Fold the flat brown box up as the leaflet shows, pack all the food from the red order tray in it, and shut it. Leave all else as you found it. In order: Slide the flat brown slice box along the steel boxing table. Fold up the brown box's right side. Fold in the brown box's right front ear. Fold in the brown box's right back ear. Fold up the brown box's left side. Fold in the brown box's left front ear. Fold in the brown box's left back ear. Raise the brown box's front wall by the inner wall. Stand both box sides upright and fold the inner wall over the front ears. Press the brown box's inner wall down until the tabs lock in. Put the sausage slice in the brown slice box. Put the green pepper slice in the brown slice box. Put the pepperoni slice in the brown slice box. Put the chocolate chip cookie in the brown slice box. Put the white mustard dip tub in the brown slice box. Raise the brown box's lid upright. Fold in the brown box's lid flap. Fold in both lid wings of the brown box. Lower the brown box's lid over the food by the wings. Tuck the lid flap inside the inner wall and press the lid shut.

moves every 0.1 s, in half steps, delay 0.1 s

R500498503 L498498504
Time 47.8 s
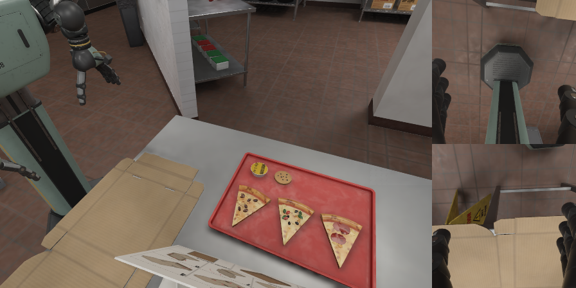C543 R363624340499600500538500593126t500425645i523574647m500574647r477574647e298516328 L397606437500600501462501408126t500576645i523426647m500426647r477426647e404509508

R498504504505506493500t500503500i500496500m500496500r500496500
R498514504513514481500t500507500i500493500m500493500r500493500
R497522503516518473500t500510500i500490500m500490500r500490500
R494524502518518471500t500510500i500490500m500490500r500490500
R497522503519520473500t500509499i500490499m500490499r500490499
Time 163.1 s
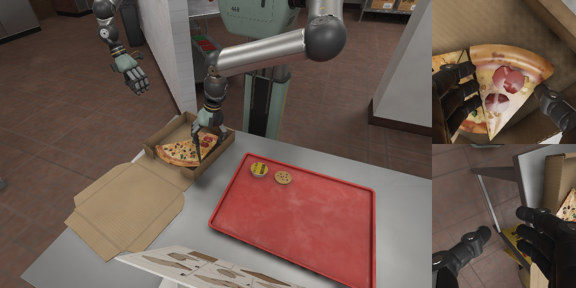C543 R417630477534591475574458447029t500475645i523523646m500522646r477522647e406538565 L489655423484599500599516498065t500545645i523460647m500463646r477467646e563554396

hold
hold
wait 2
L504498499
hold
L504498499
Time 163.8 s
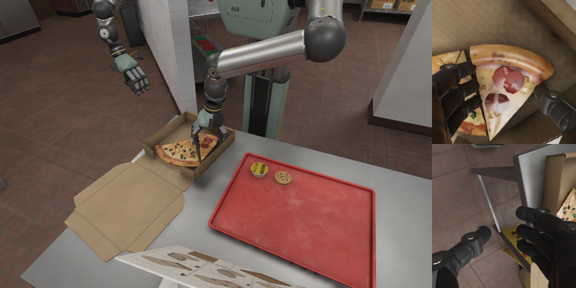C543 R416630477534591475574458447029t500475645i523523646m500522646r477522647e406538565 L489656422484599500599516498064t500545645i523460647m500463646r477467646e563554396

hold
hold
Lt500508500i500494500m500495500r500495500
Lt500508499m500494500
Lt500508499i500494500r500494500
Li500495500m500496500
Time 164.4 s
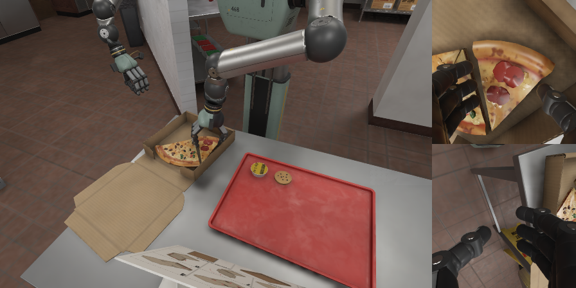C543 R416630477534591475574458447029t500475645i523523646m500522646r477522647e406538565 L489655422484599500599516498074t500550644i523455647m500459646r477463646e564554396

Lt500500501i500497500m500498500r500498500
Lt500498501i500499500r500500501
Lt500497501m500500501
hold
Lt500498500m500501500
Lt500498500
hold
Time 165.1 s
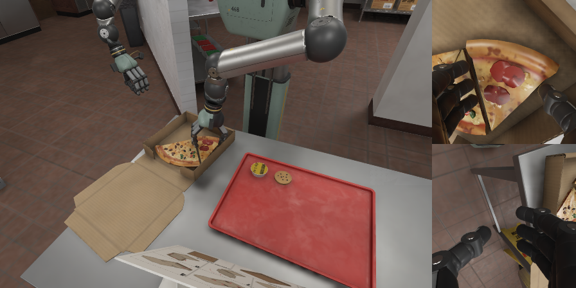C543 R417630477534591475574458447029t500475645i523523646m500522646r477522647e406538565 L489655422484599500599516498076t500551645i523452647m500457647r477461647e564554396

hold
L504444499500502500500i500501500m500495500r500492500
L510398496499510498500i500499500m500494500r500491500
L531410481495544497500i500499500e528434489
L556450464492578494500i500499500e542444490
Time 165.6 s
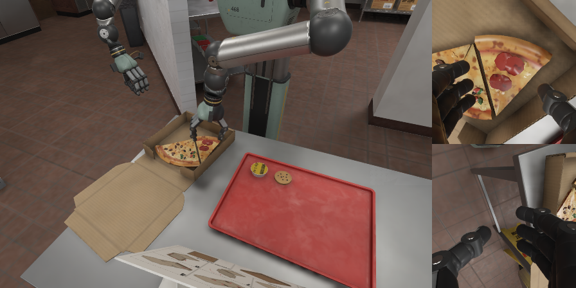C543 R416630477534591475574458447029t500475645i523523646m500522646r477522647e406538565 L490645422484599500599516495078t500550645i523452647m500455647r477456647e566548395

L567480455493594492500i500501500e546458492
L567494452493598492500i500501500
L567498452491598492500
L567498455491600492500
L565498456491598492500e525470502
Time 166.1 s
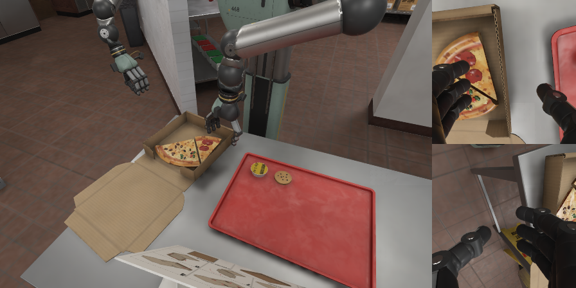C543 R417630477534591475574458447029t500475645i523523646m500522646r477522647e406538565 L506638410492600504562508422079t500549645i523452647m500452647r477452647e578537393

L567500455491598492500
L567498455492600494500
L568498457495600497500
L569498454496600498500
L569500454497600500500e548482506
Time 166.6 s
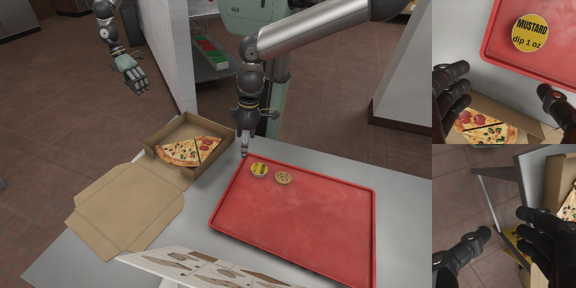C543 R416630477534591475574458447029t500475645i523523646m500522646r477522647e406539565 L524638398500600500475500403079t500549645i523452647m500452647r477452647e589530393

L569500454499600498500
L569498454500600500500
L565502456500596500500e555506508
L564508458497594500500e552514508
L559532462497586500500e541536504
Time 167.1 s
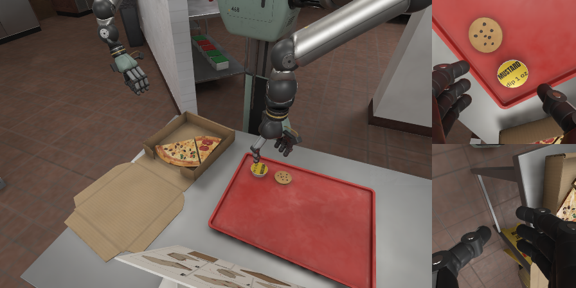C543 R417630477534591475574458447029t500475645i523523646m500522646r477522647e406539565 L542638385500600500408500462079t500549645i523452647m500452647r477452647e605528396

L551552467500574500500e533554501
L531542481500546500500e513540499
L512516492e503514500
hold
hold
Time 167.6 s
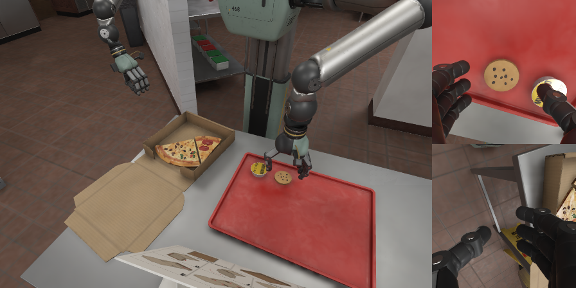C543 R417630477534591475574458447029t500475645i523523646m500522646r477522647e406539565 L552647378500600500401500514079t500549645i523452647m500452647r477452647e613536397

hold
hold
L501500502
L500502503
hold
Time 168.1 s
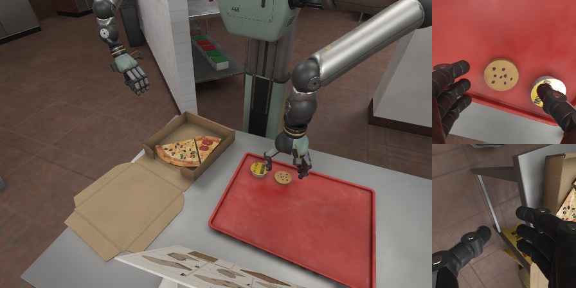C543 R417630477534591475574458447029t500475645i523523646m500522646r477522647e406539565 L552647378500600500401500514079t500549645i523452647m500452647r477452647e613536397

hold
hold
L505516506e499520498
L505536509e500534497
L504544507
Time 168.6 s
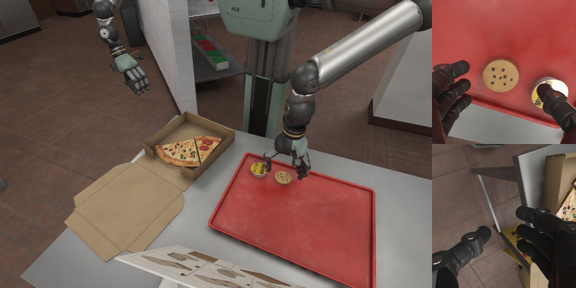C543 R417630477534591475574458447029t500475645i523523646m500522646r477522647e406539565 L552650379500600500401500514079t500549645i523452647m500452647r477452647e613538397

L501540502
L501528502
L501514502
L501506502
hold
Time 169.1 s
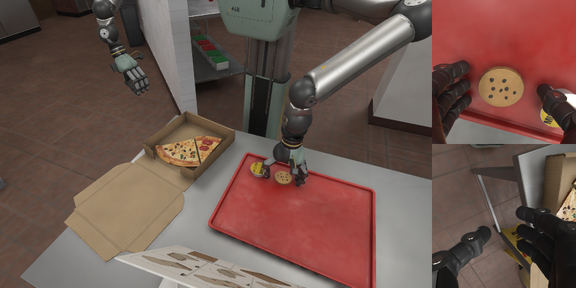C543 R417630477534591475574458447029t500475645i523523646m500522646r477522647e406539565 L552658380500600500401500514079t500549645i523452647m500452647r477452647e611543396

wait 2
Lt500497500i500503500m500503500r500503500
Lt500493500i500507500m500507500r500507500
Lt500490500i500510500m500510500r500510500
Lt500490500i500511500m500511500r500512500
Lt500491500i500512500m500512500r500512500
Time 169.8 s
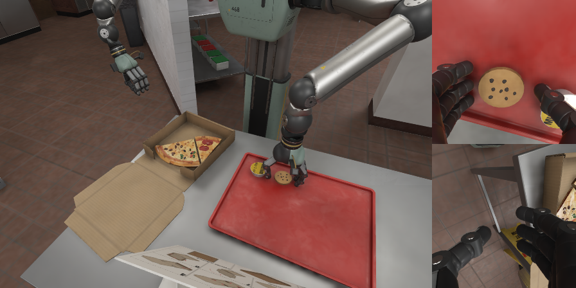C543 R417630477534591475574458447029t500475645i523523646m500522646r477522647e406539565 L552658380500600500401500514069t500544645i523458647m500458647r477457647e611543396

Lt500490500i500512500m500512500r500512500
Lt500489500i500505500m500505500r500506500
Lt500501500i500505500m500499500r500505500
Lt500499500i500501500m500502500r500501500
Lt500496499i500502499m500506499r500502499
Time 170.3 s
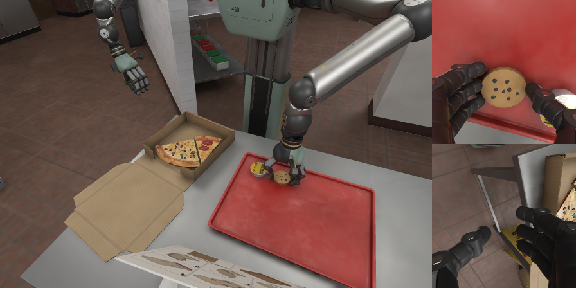C543 R417630477534591475574458447029t500475645i523523646m500522646r477522647e406539565 L552658380500600500401500514052t500536645i523471647m500466647r477470647e611543396

Lt500491498i500503499m500508498r500503499
Lt500491498i500503499
Lt500491499i500503500m500508499r500503500
Lt500491499r500504500
hold
Lr500504499
hold
L501484502
L501460502
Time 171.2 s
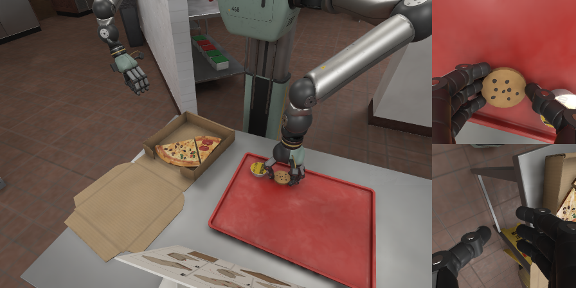C543 R417630477534591475574458447029t500475645i523523646m500522646r477522647e406539565 L552658380500600500401500514050t500534645i523476646m500467647r477471647e611543396

L495426504
L486392512500496500500
L457400530500490500500
L417444554500480500500e433474484
L390484572502474499500e392486477
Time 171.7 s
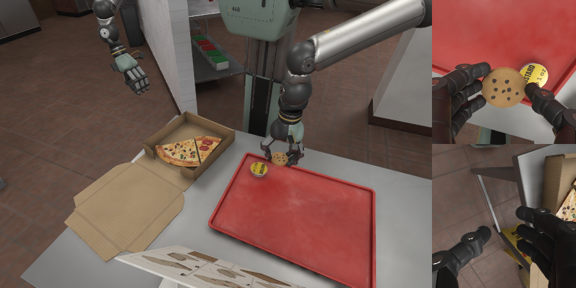C543 R417629477534591475574458447029t500475645i523523646m500522646r477522647e406538565 L546637384499600499400499508050t500534645i523476646m500467647r477471647e614535397

L380496575502472499500
L380498575502472499500
L381498577500472500500
L385498578500472500500
L387498577501472502500e371500519
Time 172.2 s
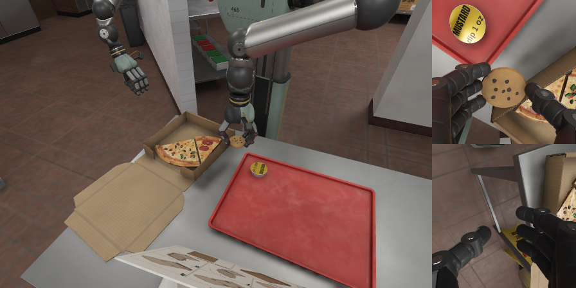C543 R416630477534591475574458447029t500475645i523523646m500522646r477522647e406539565 L513636403501600500402501482050t500534645i523476646m500467647r477471647e583535393

L386498573501472502500e373484531
L384500571501472502500e372498542
L384500574498470501500e380510548
L384498574498470501500e381508561
L388500573501472502500e386502573
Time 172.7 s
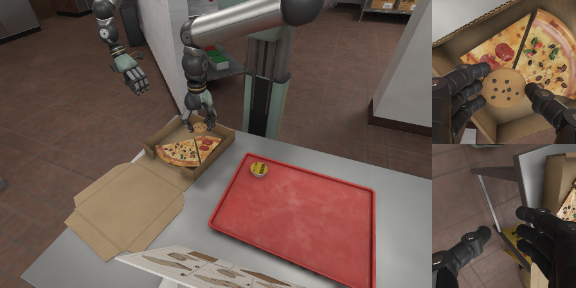C543 R416630477534591475574458447029t500475645i523523646m500522646r477522647e406539565 L481637423501600499410500456050t500534645i523476646m500467647r477471647e548535402

L390504572501474502500e392512580
L414526556500480503500e416528571
L454556532498488501500e447546546
L485574510e472554529
L500578500e485560516
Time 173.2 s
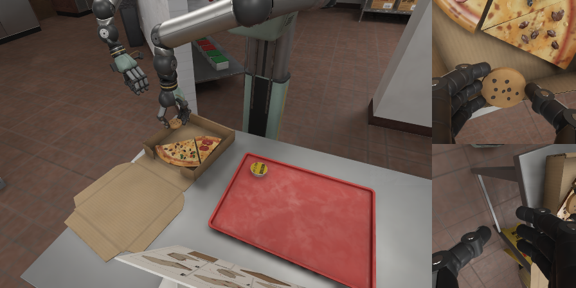C543 R416630478534591475574458447029t500475645i523523646m500522646r477522647e406538565 L458645438501600500420501440050t500534645i523476646m500467647r477471647e524540420

L503562497500500503500e495548510
L504544499e498536507
L503522500
L504508502
hold
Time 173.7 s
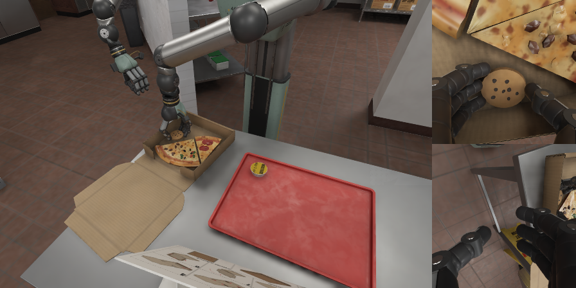C543 R417630477534591475574458447029t500475645i523523646m500522646r477522647e406538565 L458658437500600500420500440050t500534645i523476646m500467647r477471647e522551422

hold
L504498499
hold
hold
L504498499
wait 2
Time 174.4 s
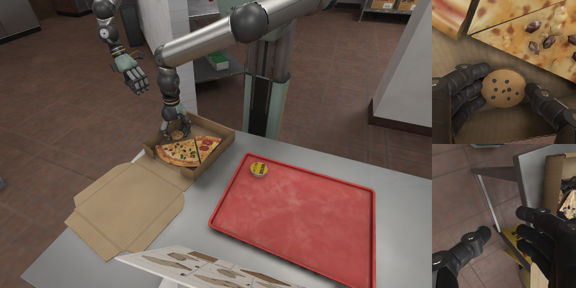C543 R416630477534591475574458447029t500475645i523523646m500522646r477522647e406538565 L458658437500600500420500441050t500534645i523476646m500467647r477471647e522551422

hold
Lt500508500i500495500m500495500r500495500
Lt500509501i500495501m500494501
Lt500510501r500495501
Lt500507500i500496500m500495500r500495500
Lt500501499m500498499
Lt500498499i500498500
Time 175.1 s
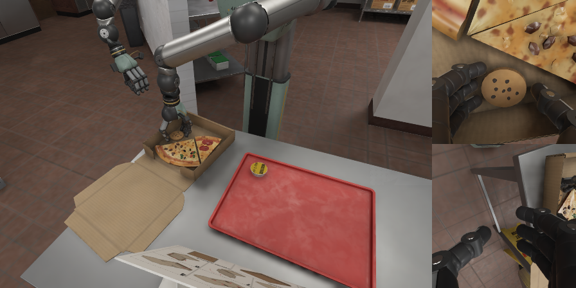C543 R416630477534591475574458447029t500475645i523523646m500522646r477522647e406538565 L458658437500600500420500441065t500543646i523471647m500461648r477466647e522551422

Lm500501499
hold
hold
L503444500i500492500r500497500
L510394496500502500500t500503500i500488500m500496500r500494500
L540400476500510500500t500507500i500486500m500492500r500490500
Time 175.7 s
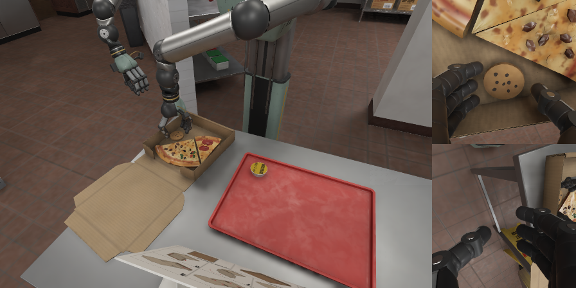C543 R416630477534591475574458447029t500475645i523523646m500522646r477522647e406538565 L458650437500600500420499441063t500541645i523466647m500461646r477462647e523548421

L575436456500522500500t500508500i500489500m500491500r500491500
L599468438500528500500
L608488430502532499500
L608498430502532499500
L610498428500532500500r500499500e601476452
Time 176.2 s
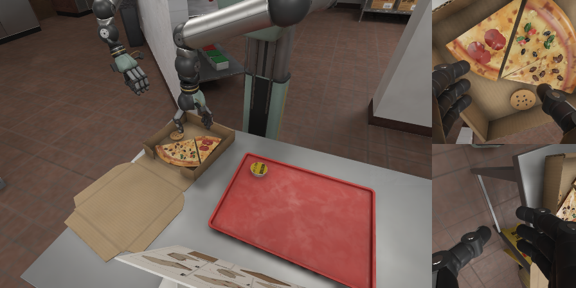C543 R417630477534591475574458447029t500475645i523523646m500522646r477522647e406538565 L480639422500600500408500460079t500549645i523453647m500452646r477453647e542536405

L610498431500532500500e599476462
L610498431499532498500
L611498430499532498500
L611500430500532500500
L608502430500532500500
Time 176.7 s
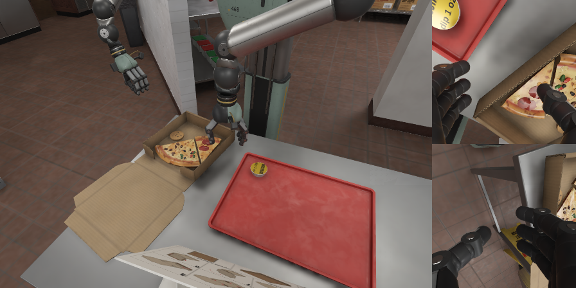C543 R417630477534591475574458447029t500475645i523523646m500522646r477522647e406538565 L509638404500600499401500490080t500549645i523453647m500452646r477452647e571530395

L607508431500532500500e595492497
L588532445500526500500e568510499
L565554459499520498500e547542496
L536542477499510498500e526542496
hold
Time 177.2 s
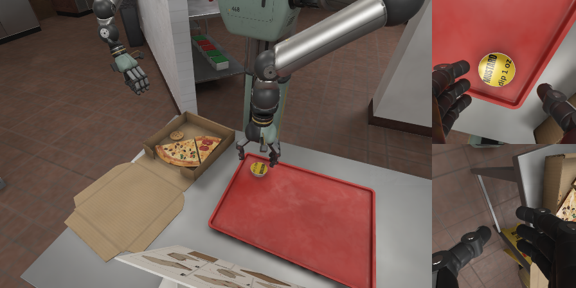C543 R417629477534591475574458447029t500475645i523523646m500522646r477522647e406539565 L533647389500600500401500513080t500549645i523452647m500452646r477452647e594533393

L501500502
hold
L501498502500500500500
L501498502
L503510500
